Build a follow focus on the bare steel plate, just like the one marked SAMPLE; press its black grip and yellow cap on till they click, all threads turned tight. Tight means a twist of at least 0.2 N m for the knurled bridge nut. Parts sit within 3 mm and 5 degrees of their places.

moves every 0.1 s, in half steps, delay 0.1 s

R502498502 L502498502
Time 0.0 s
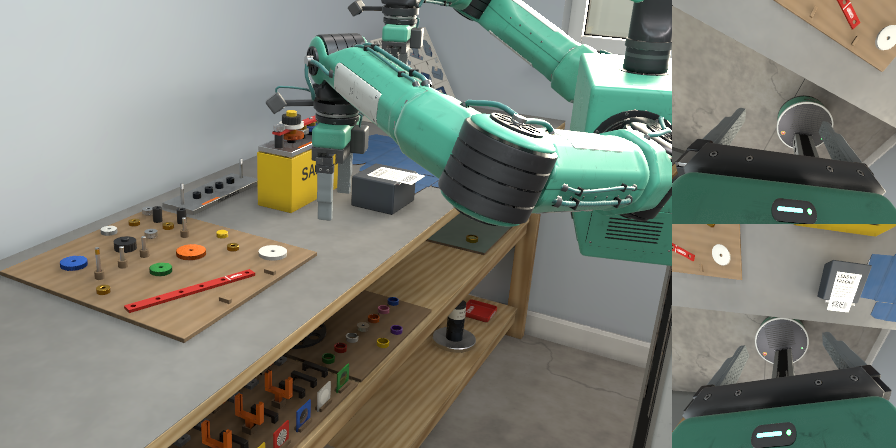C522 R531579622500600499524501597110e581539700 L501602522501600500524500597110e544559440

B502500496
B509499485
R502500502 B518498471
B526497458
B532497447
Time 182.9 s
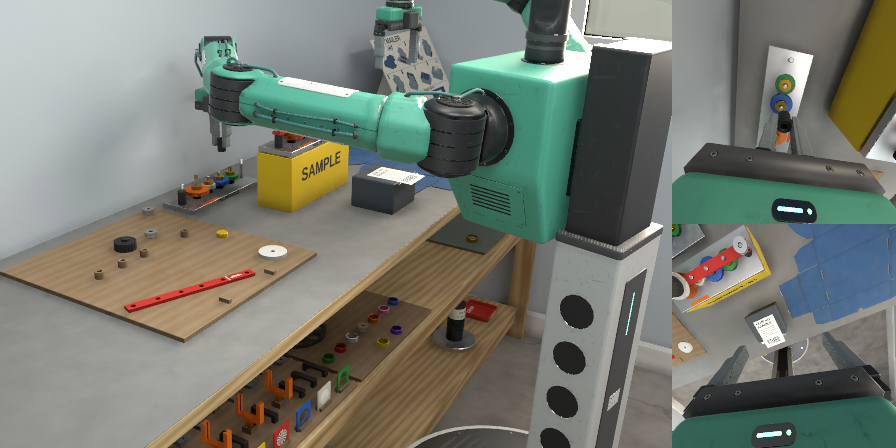C522 R536579695500600500569501572110e619539736 L437629689500600500588500452019e459576598

L537526562501502502500
L520532537
L509532516
L504522502
hold
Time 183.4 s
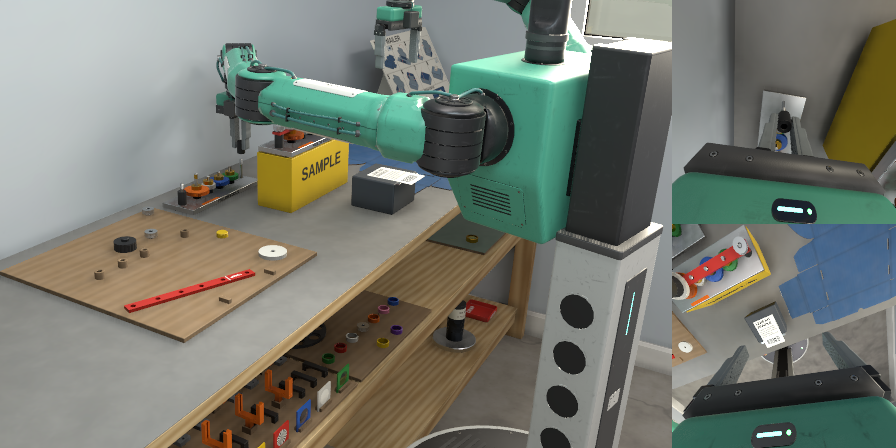C522 R536579695500600499569501572110e619539736 L445636705500600500587500451019e467581614

hold
hold
L502498499
hold
hold
hold
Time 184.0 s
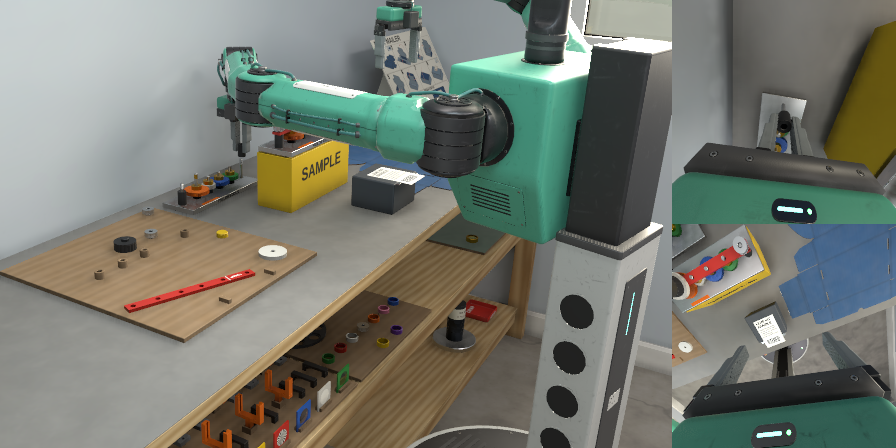C522 R536579695500600499569501572110e619539736 L445637705500600500587500450019e467582614

hold
hold
L501498494
L500498493
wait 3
L500500497
L499504496
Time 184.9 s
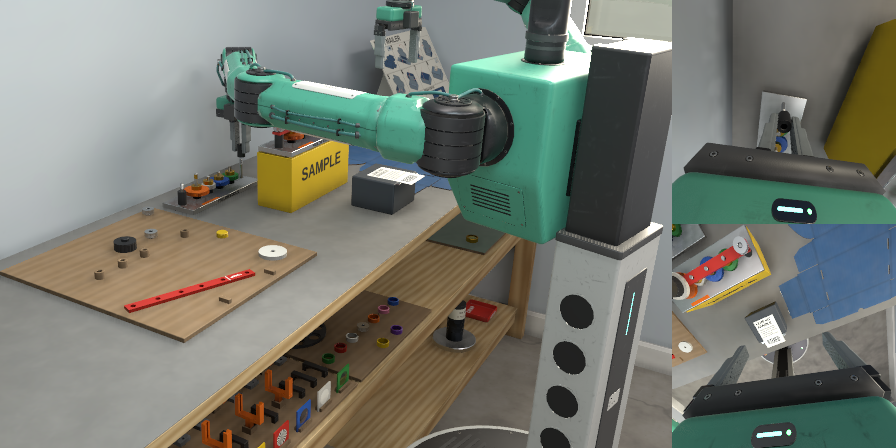C522 R536579695500600499569501572110e619539736 L445637705500600500587500450019e466582613

L498506494
L498508494
L499510496
L500510497
L500514497e506504508
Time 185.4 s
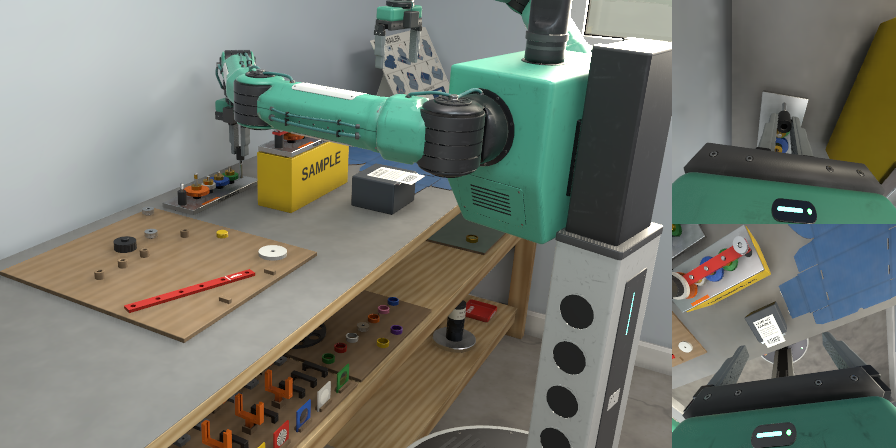C522 R536579695500600499569501572110e619539736 L444639704500600500587500450019e466583613

L499518496
L499514496
L501510494
L501508494
L499512496
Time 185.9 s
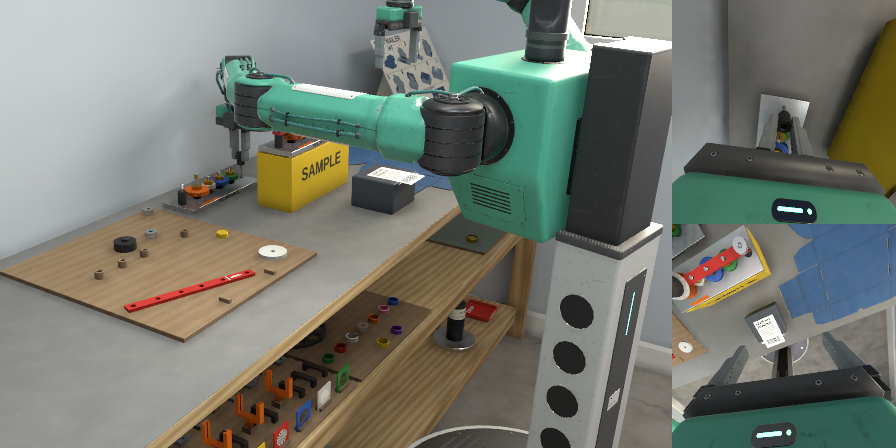C522 R536579695500600499570501572110e619538736 L444642705500600501587500450019e466584613

L499516496
L499512496
L501510494
L501508494
L499510496
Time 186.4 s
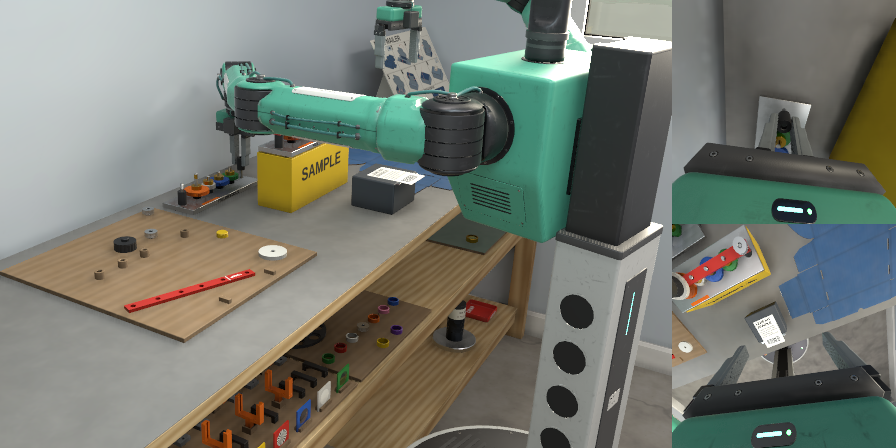C522 R536579695500600499569501572110e619538736 L444646705500600500587500450019e466585613

L499510496
L501510494
L499510496
L498510494
L501510494
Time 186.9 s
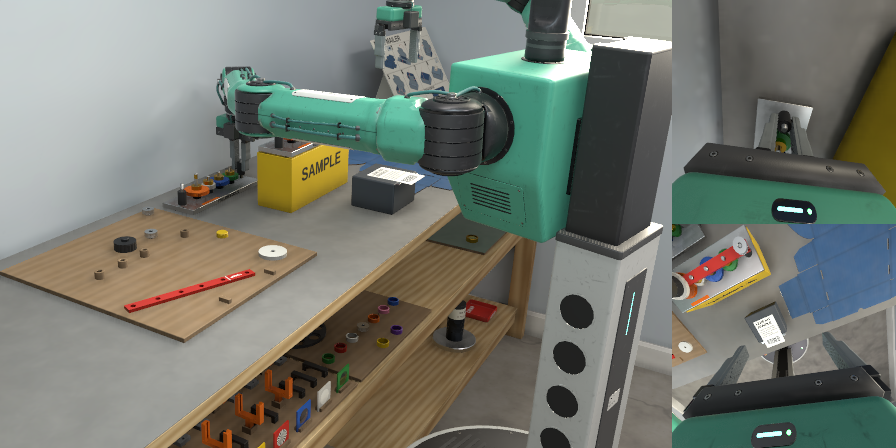C522 R536579695500600499569501572110e619538736 L444649705500600500587500450019e467587613

L499510496
L498510494
L499508496
hold
hold
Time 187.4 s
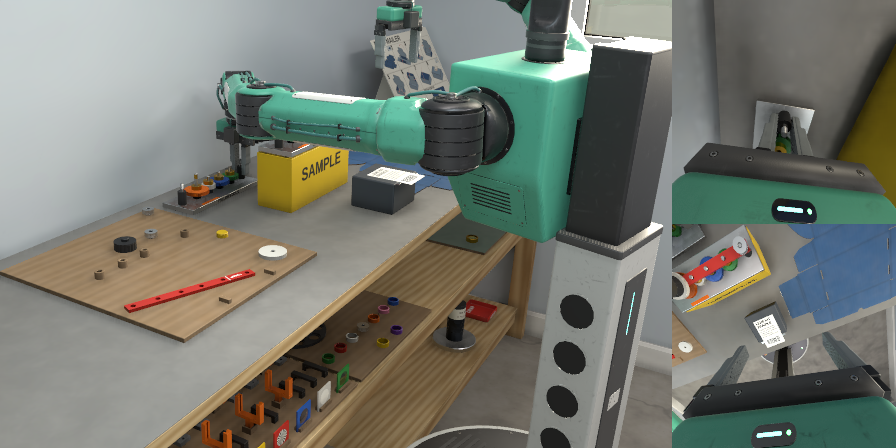C522 R536579695500600499569501572110e619538736 L444651705500600500587500450019e467589614

hold
L500498497
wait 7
L500498497500500500510
hold
hold
L503498498
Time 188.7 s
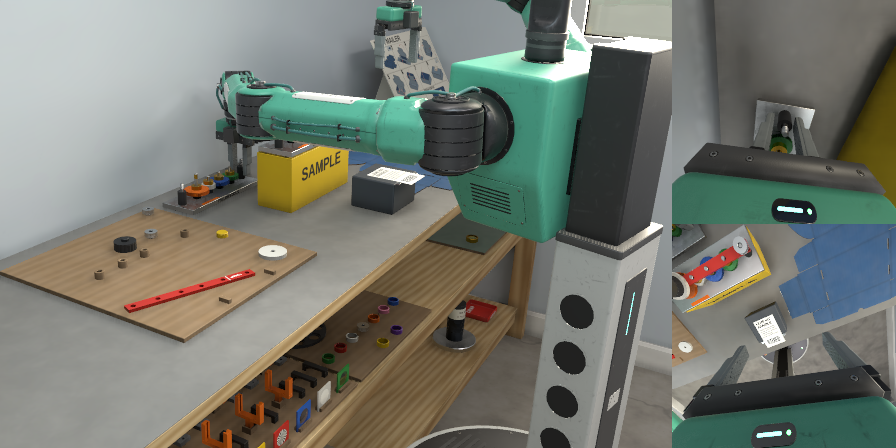C522 R536579695500600499569501572110e619538736 L444651704500600500587500451029e467589614

L503494498
L502476496
L500452493
L500426480500502500500
L500408460500504500503
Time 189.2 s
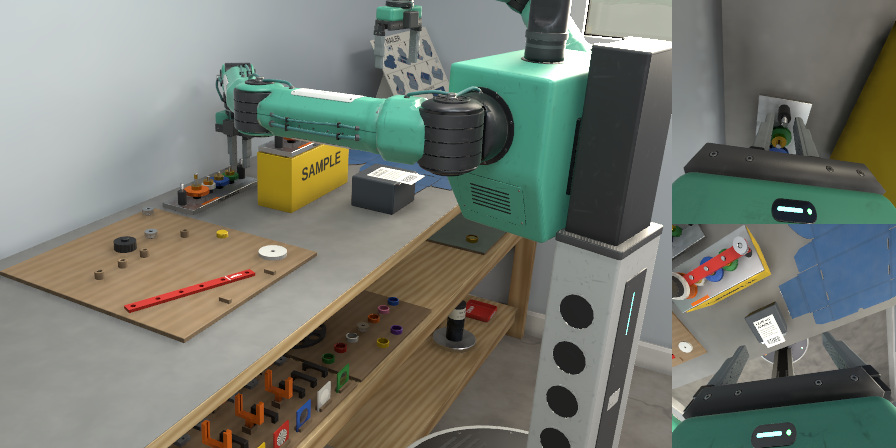C522 R536579695500600499569501572110e619538736 L444644704500600500587500450029e466586613

L499414428500504500500e462460429
L499430401500506500500e454462402
L498448384500508500500
L498464377499510498500
L498474374499510498500
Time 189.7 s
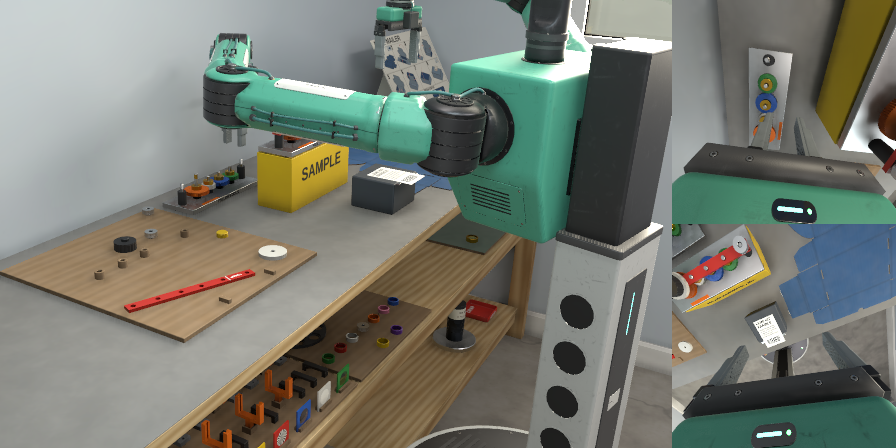C522 R536579695500600499569501572110e619538736 L443625680499600500584501445032e455576590

L497486372499510498500
L499498371499510498500e486504378
L499510371499508498500e495506379
L498518374499508498500e503510383
L498524374499510498500
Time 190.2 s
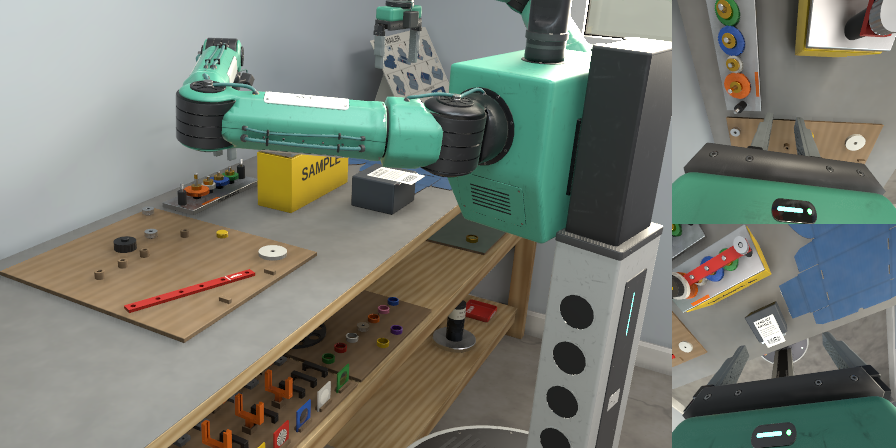C522 R536579695500600499569501572110e619538736 L442625645500600500579501438032e450576555

L498524374499510498500
L498524374498510501500
L500526376498510501500
L500526376499508498500
L500524376499508498500
